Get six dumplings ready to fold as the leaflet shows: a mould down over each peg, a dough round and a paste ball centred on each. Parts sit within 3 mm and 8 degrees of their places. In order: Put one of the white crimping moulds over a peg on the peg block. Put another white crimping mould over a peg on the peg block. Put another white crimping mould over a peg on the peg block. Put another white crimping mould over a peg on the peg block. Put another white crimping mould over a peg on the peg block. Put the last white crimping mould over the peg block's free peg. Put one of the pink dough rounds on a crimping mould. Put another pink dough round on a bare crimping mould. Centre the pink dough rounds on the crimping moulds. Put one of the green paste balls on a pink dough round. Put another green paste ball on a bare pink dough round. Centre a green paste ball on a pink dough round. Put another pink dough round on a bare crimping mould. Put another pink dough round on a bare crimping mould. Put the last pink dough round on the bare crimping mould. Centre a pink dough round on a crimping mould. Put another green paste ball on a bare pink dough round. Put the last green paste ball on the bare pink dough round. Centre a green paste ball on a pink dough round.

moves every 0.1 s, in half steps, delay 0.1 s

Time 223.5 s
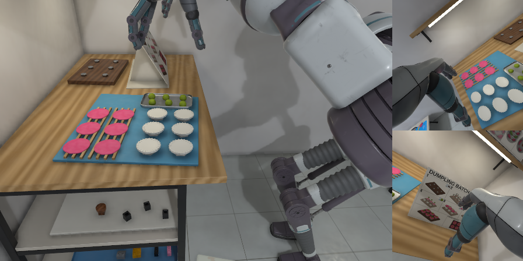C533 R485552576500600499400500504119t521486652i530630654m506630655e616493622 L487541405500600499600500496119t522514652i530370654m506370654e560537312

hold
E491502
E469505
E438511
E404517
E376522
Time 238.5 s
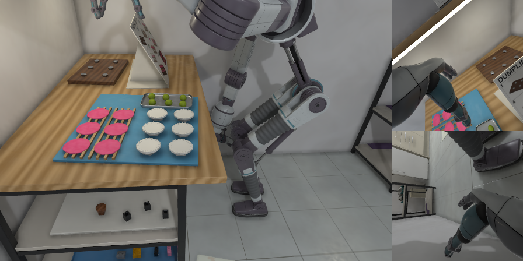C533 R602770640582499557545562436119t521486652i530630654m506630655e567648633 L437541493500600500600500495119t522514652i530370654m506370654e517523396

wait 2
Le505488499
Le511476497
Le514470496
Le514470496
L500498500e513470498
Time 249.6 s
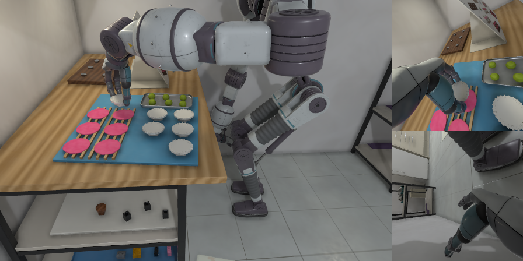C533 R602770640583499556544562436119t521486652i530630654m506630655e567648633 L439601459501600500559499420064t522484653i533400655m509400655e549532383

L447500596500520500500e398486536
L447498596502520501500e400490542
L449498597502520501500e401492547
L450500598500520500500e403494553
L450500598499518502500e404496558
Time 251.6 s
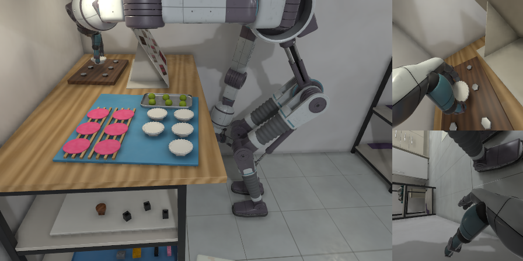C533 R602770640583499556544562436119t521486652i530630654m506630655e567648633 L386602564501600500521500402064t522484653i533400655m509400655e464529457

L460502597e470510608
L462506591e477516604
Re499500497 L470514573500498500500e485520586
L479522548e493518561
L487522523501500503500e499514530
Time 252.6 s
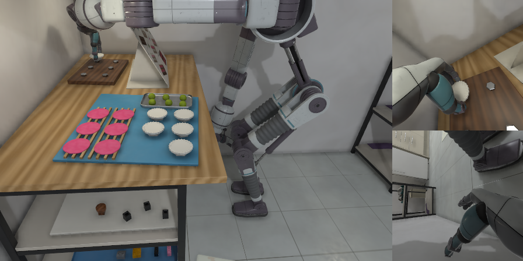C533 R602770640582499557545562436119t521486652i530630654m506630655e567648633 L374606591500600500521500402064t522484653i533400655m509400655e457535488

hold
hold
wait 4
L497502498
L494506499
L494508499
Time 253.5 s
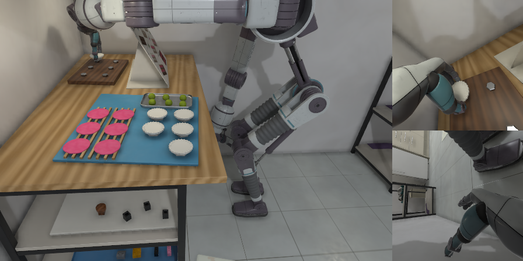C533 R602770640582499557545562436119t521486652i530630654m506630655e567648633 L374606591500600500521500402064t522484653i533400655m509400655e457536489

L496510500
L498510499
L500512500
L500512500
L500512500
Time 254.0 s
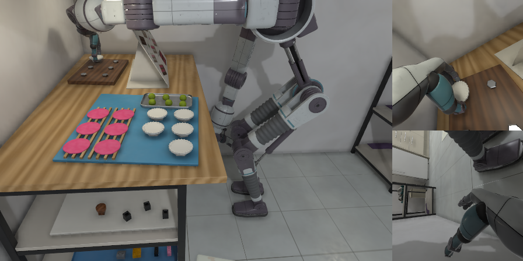C533 R602770640582499557545562436119t521486652i530630654m506630655e567648633 L373609591500600500521500402064t522484653i533400655m509400655e457538490

L500508500
L500504500
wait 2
Lt500492499i500504499m500504499
L500500500t500499500i500501500m500501500
Lt500501500i500499500m500499500
L500496500
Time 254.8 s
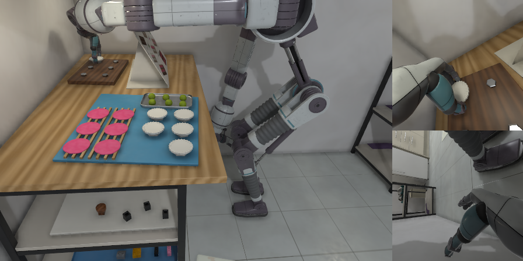C533 R602770640582499557545562436119t521486652i530630654m506630655e567648633 L373611591500600500521500402065t522485653i534400655m509399655e457539490

L500486500t500501500i500499500m500499500
L501474498i500499500m500499500
L507458488t500504500i500495500m500495500e500470479
L513450469t500507500i500493500m500493500e505458455
L527456437t500505500i500495500m500495500
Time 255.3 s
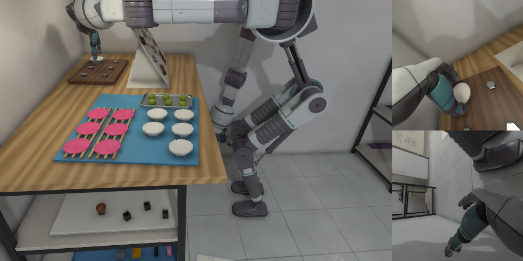C533 R602770640582499557545562436119t521486652i530630654m506630655e567648633 L374604589500600500521500402073t521488653i534395655m509395655e457535488

L540474410
L545490397e526484383
L546498395e535484384
L548500396e539490388
L548500396e542494395
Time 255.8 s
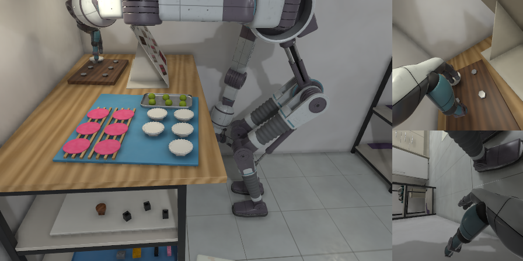C533 R602770640582499557545562436119t521486652i530630654m506630655e567648632 L385599565499600500521500402080t521492653i534392655m509392655e463528461

L549502394e547496398
L549502394e552496401
L550502397499498497500e558496404
L552502398499496497500e559500409
L555502400499494497500e565498411
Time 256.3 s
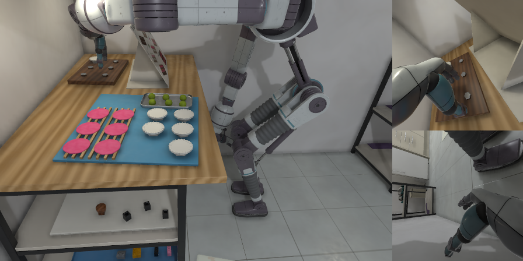C533 R602770640582499557545562436119t521486652i530630654m506630655e567648632 L399599538499600500522500403080t521492653i534392655m509392655e476526433

L559504402498492499500e570496414
L560504403498490499500e576494417
L563504402499490497500e582500418
L566504406501492498500e586504423
L569506408501492498500e590506427
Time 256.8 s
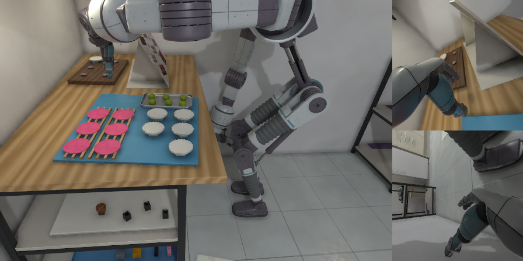C533 R602770640582499557545562436119t521486652i530630654m506630655e567648633 L416600512499600500530500405080t521492653i534392655m509392655e496526410

L570506411499490497500e595506430
L571508412499490497500e596510438
L575508414498492499500e603512442
L577506415498492499500e608512444
L577506418499490497500e611514451
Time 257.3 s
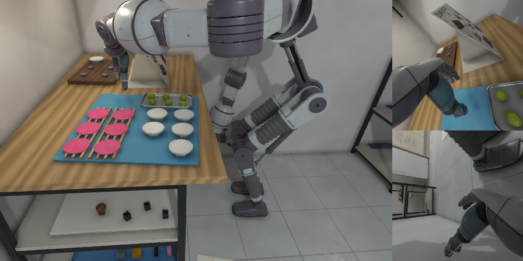C533 R602770640582499557545562436119t521486652i530630654m506630655e567648632 L435601489499600500538500407080t521492653i534392655m509392655e523528392

L579508419499490497500e614516457
L579508419501492498500
L579508419500492500500
L579510419499490497500
L577508422499490497500
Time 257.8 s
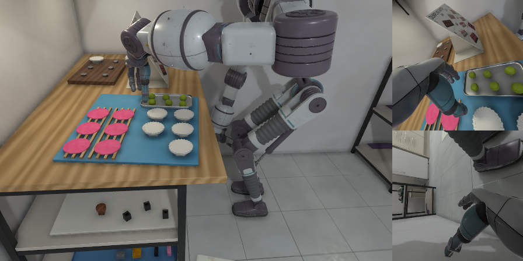C533 R602770640582499557545562436119t521486652i530630654m506630655e567648632 L457603468499600500546501411080t521492653i534392655m509392655e555533382

L565506436499492497500
L550506450498494499500
L531506467
L515504481e527510502
L507502492
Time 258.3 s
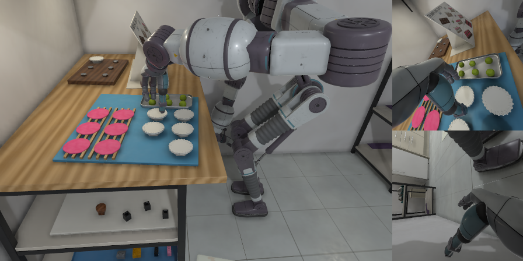C533 R602770640582500557545562436119t521486652i530630654m506630655e567648633 L470605455499600500551500414080t521492653i534392655m509392655e580536380

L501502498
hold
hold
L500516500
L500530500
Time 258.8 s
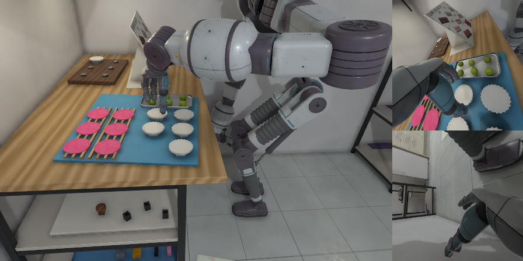C533 R602770640582499557545562436119t521486652i530630654m506630655e567648633 L471605454500600500551500414080t521492653i534392655m509392655e581537380

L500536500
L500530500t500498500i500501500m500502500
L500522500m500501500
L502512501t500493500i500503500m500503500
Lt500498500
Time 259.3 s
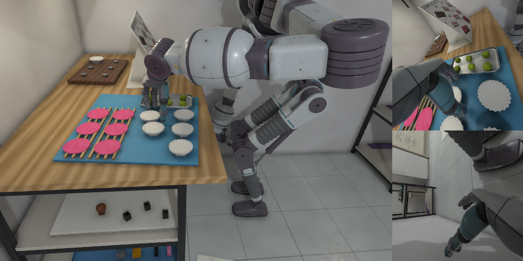C533 R602770640582499557545562436119t521486652i530630654m506630655e567648633 L471613454500600500551500414077t521490653i534393655m509393655e580536380

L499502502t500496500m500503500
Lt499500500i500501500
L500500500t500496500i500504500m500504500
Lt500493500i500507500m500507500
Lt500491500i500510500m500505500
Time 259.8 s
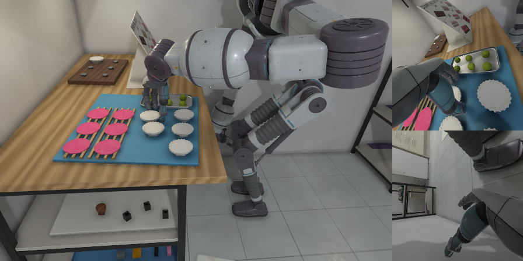C533 R602770640582499557545562436119t521486652i530630654m506630655e567648633 L471613454500600500551500414067t521485653i534397655m509398655e580536380

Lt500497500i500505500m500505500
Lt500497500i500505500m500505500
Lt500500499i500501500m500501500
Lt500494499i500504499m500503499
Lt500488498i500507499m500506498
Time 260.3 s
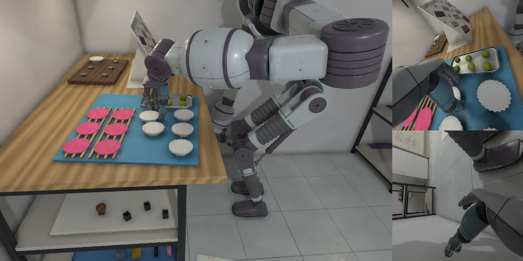C533 R602770640582499557545562436119t521486652i530630654m506630655e567648633 L471613454500600500551500414053t522479653i534406655m509404655e580536380

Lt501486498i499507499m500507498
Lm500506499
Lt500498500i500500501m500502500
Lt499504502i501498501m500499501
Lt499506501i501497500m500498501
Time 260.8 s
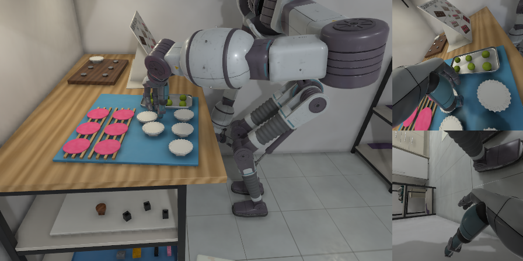C533 R602770640582499557545562436119t521486652i530630654m506630655e567648633 L471613454500600500551500414034t522466651i533412654m509412653e580536380

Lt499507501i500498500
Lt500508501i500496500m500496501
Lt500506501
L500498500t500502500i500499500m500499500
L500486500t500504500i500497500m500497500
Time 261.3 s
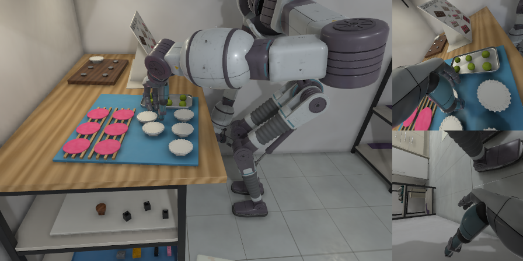C533 R602770640582499557545562436119t521486652i530630654m506630655e567648633 L471613454500600500551500414049t521476653i534407654m509407655e580536380

L507472500t500507500i500494500m500494500
L530466501t500510500i500490500m500490500
L554468499t500511500i500489500m500489500e559512506
L573478498t500510500i500491500m500491500e581516507
L580488497t500506500e588514511
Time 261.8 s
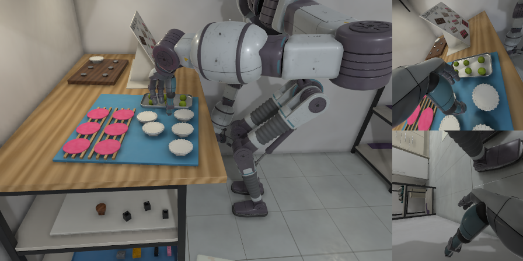C533 R602770640582499557545562436119t521486652i530630654m506630655e567648633 L479606454499600500551500414072t521488653i534396655m509396654e587537380

L573496498e580508514
L556498500i500499500e560506512
L535500499
L519500499
L507500500
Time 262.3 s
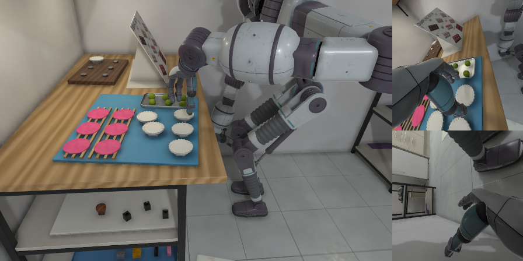C533 R602770640582499557545562436119t521486652i530630654m506630655e568648633 L494605454499600500551500414079t521492653i534392655m509392654e606540384

hold
hold
L504516500
L509532501
L507538500
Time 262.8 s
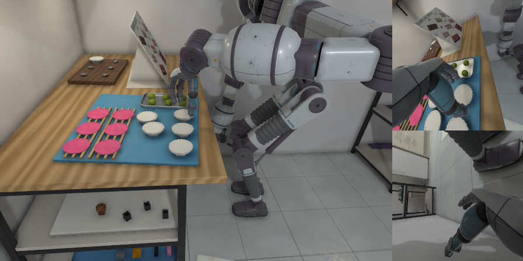C533 R602770640582499557545562436119t521486652i530630654m506630655e568648633 L495607454500600500551500414079t521492653i534392655m509392654e607539384

L503532499t500498500i500502500m500502500
L500522500t500497500m500501500e497502501
L500512500t500492500i500504500m500503500e497504501
L500504500t500499500i500501500m501500500e500504500
Lm500501500
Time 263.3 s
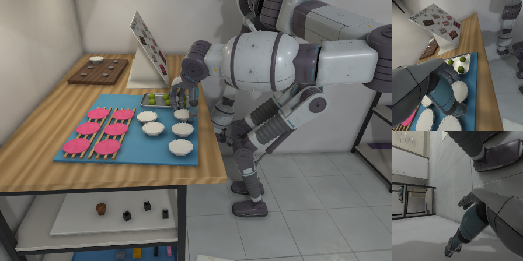C533 R602770640582499557545562436119t521486652i530630654m506630655e567648633 L496613454500600500551500414074t521489653i534395655m509394655e607539384

hold
Lt500498500i500502500m500502500
Lt500494500i500506500m500505500
Lt500491500i500509500m500508500
Lt500491500i500505500m500510500
Lt500498500i500501500m500501500
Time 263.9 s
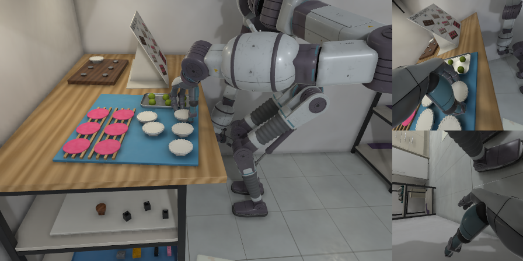C533 R602770640582499557545562436119t521486652i530630654m506630655e568648633 L496613454500600500551500414066t521485653i534400655m509398655e607539384

Lt501492500i500502500m500502499
Lt501487499i499505500m500504499
Lt501485498i499506499m500506498
Lt501485498i499508499m500508498
hold
Lm500508499
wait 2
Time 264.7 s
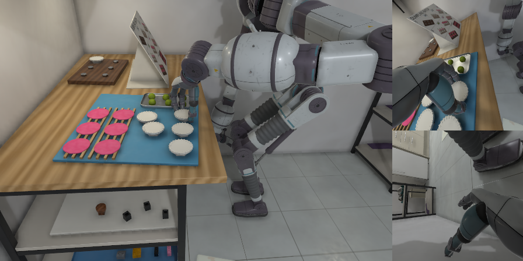C533 R602770640582499557545562436119t521486652i530630654m506630655e568648633 L496613454500600500551500414064t522484653i534401654m509399654e607539384

L500480500500504500500
L496460502500508500500
L479446513500510500500
L457444526500514500500
L429460542501516498500
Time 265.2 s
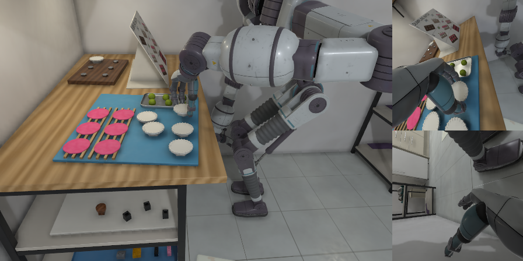C533 R602770640582500557544562436119t521486652i530630654m506630655e568648633 L494606455499600500547500412064t522484653i534401654m509399654e604539383

L411482555501516498500
L403496560500514500500
L403498560500514500500
L403498560500516500500
L403498560499516502500e360482519
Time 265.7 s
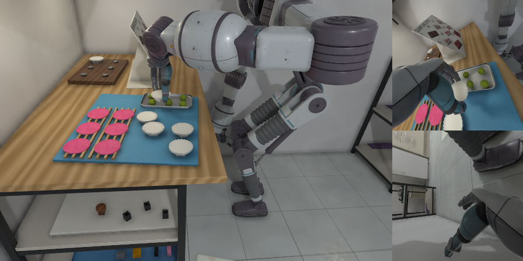C533 R602770640583499557545562436119t521486652i530630654m506630655e568648633 L474601467500600500535500406064t522484653i534401654m509399654e569534380

L405500561501514503500e368478525
L405500561501514503500e373476536
L409498565501514503500
L413498570499516502500t499485499
L416500574500516500500
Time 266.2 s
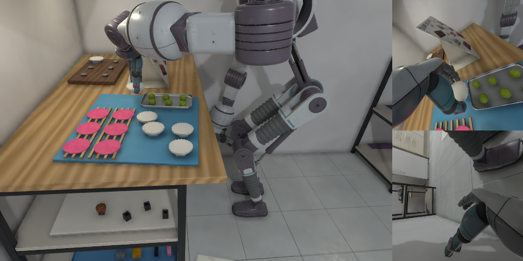C533 R602770640583499556544562436119t521486652i530630654m506630655e567648632 L446601484500600500520500402064t522484653i534401654m509399654e533529388

L418500578502514501500e388490562
L425502582501514503500e399490564
L431498587501514503500e403492569
L439498594499516502500e406496575
L442498596499514502500e411500578
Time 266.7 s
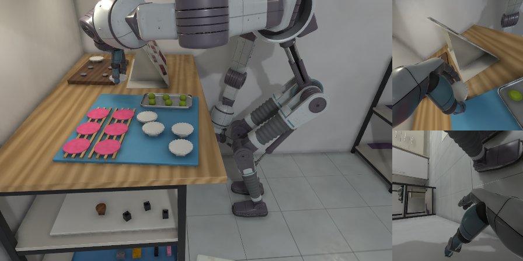C533 R602770640582500557544562436119t521486652i530630654m506630655e567648633 L425601505501600500506500400064t520484653i534401654m509399654e503527404

L448500599501512503500e420502579
L453502602502508501500t502485499e426504580
L461498604e433500581
L469500607499502502500e441498579
L472498609e443498583
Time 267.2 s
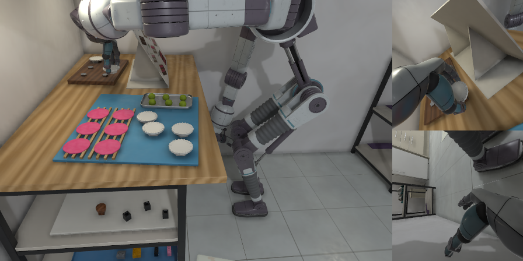C533 R602770640583500556544562436119t521486652i530630654m506630655e567648633 L411601532501600500496500400064t521484653i534401654m509399654e481527426

L476500611e451496580
L478500610e454496584
L478500610e457498586
L480500611e460504590
L480500611e466500591
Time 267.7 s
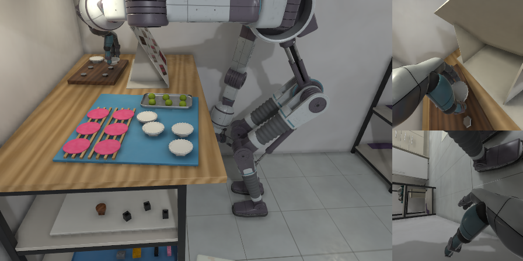C533 R602770640583499556544562436119t521486652i530630654m506630655e567648633 L404601561501600499495499400064t521484653i534401654m509399654e467527449

Re499500495 L480500606e470502591
L482506600e474508589
L486518580e482514571
L489520556e490514550
L495520525e496512523
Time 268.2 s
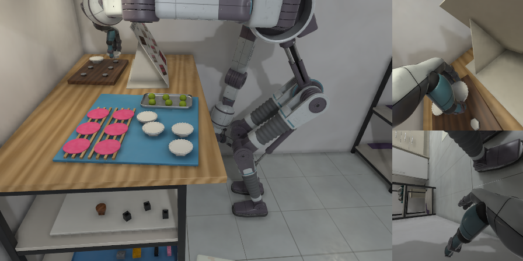C533 R602770640582500557544562436119t521486652i530630654m506630655e568648633 L399603588501600499495499400064t521484653i534401654m509399654e459529474

Re500500500 L497516505e500508504
hold
hold
L500498500502500501500
hold
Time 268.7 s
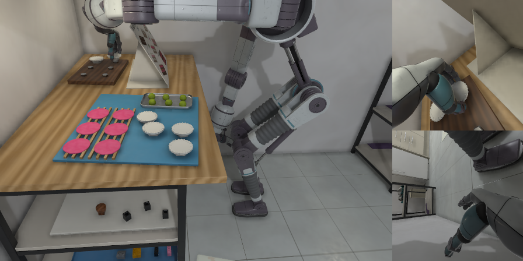C533 R602770640582500557545562436119t521486652i530630654m506630655e567648633 L398606591500600499496499400064t521484653i534401654m509399654e458530477

L501502498
L502504501
L502510501
L502512501
L500512500
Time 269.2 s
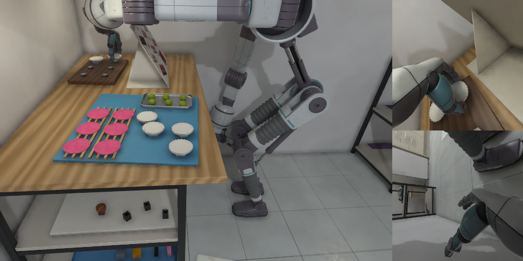C533 R602770640582499557545562436119t521486652i530630654m506630655e567648633 L398607592500600500496500400064t521484653i534401654m509399654e458531477

L500510500
L500510500
L500510500
L498512499
L498510499
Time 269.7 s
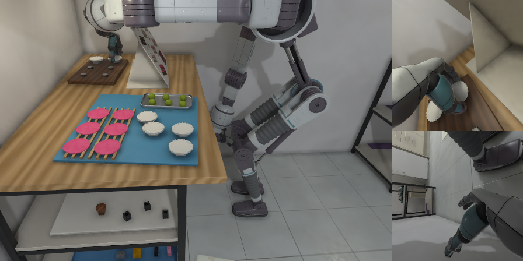C533 R602770640582500557544562436119t521486652i530630654m506630655e567648633 L399610591500600500496500400064t522484654i534401654m509399654e458533477

hold
hold
L497500501t499488499i500505500m500505499
Lt500496500i500502500m500502500
L497498501t500501500i500499500m500499500
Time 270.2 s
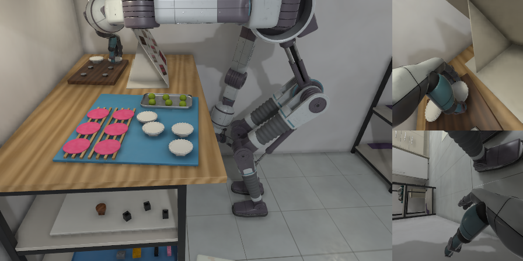C533 R602770640582500557544562436119t521486652i530630654m506630655e567648633 L399611591500600500495500400064t522484654i534401654m509399654e458534477

L498496499
L500486500t500501500i499499500m500499500
L501474498m500499500e499480497
Re500500500 L504456486t500503500i500497500m500497500e504468486
L509446468t499507500i500493500m500494500e507462467
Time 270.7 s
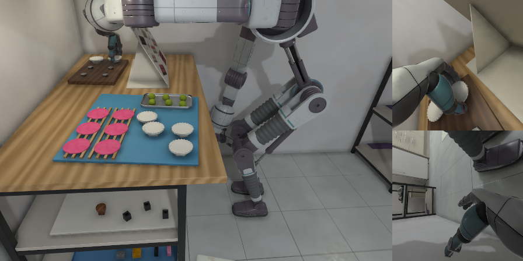C533 R602770640582499557545562436119t521486652i530630654m506630655e568649633 L398608591500600500496500400068t522487654i534399654m509397655e458532476

L517450438t499506500
L525466408
L528478391e534484397
Re502500508 L527484389e536484401
L529488390499500497500t500499500e541490404
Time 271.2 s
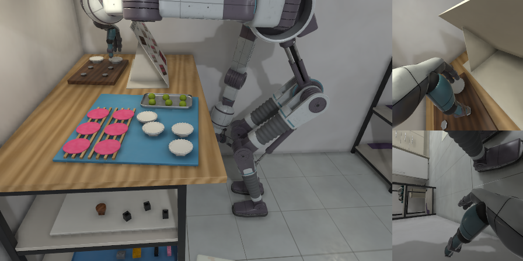C533 R602770640582499557545562436119t521486652i530630654m506630655e567648631 L403597573499600500496500400080t521493654i534392654m509392655e464525458

L531492391e544500408
L531488391e550496409
L530490388e552498414
L532490389e559496414
L535492391e561500418
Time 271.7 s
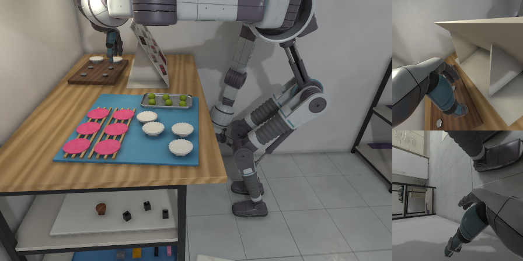C533 R602770640582499557545562436119t521486652i530630654m506630655e567648632 L411594547499600500496500400080t521492654i534392654m509392655e477523432

L537494392498498499500e564502421
L541496392498496499500e570504423
L545496394499492497500e577502422
L546498395499490497500e585502424
L550502397499488497500e588506428
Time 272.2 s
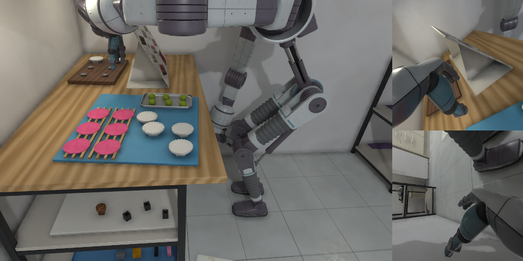C533 R602770640582499557545562436119t521486652i530630654m506630655e567648633 L421592519499600500498500400080t521492654i534392654m509392655e496523410

L553502399498488499500e593508431
L559506402498490499500e597512436
L562506404498490499500e601514441
L566508406499488497500e605516445
L566510409501488498500e609518452
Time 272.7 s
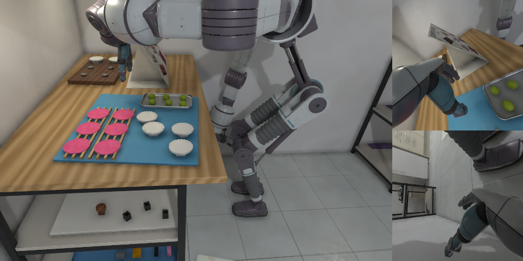C533 R602770640582499557545562436119t521486652i530630654m506630655e567648633 L438593490499600500510500400080t521492654i534392654m509392655e523526393

L570512411501490498500e612520458
L573514413498490499500
L576516417498488499500
L576518419499488497500
L578518420499490497500
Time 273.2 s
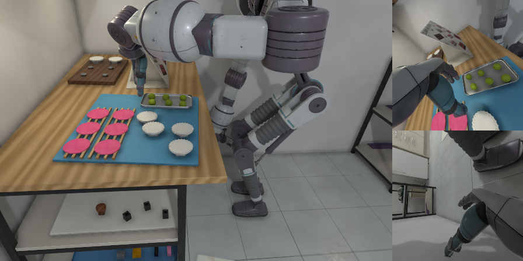C533 R602770640582499557545562436119t521486652i530630654m506630655e567648633 L457596466499600500521500402080t521492654i534392654m509392655e554532382

L578518420498490499500
L578518420500488500500e623524499
L580518421501488498500e622526505
L578518420499490497500e616524511
L574516423498490499500
